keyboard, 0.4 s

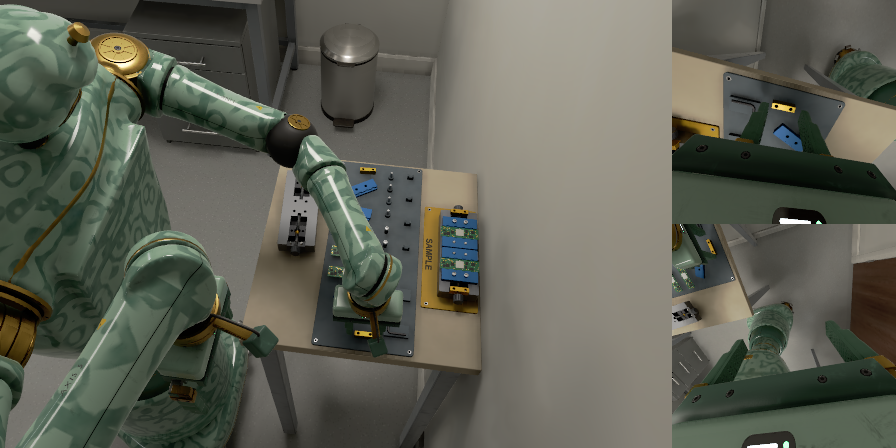R -148 649 228, 0 100 0, -13 0 -99, 110. L 61 908 375, 1 100 1, -99 1 10, 42. Base. Camera 1804, 1 83 55, 100 -1 0

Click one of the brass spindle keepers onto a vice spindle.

L> f13 w1
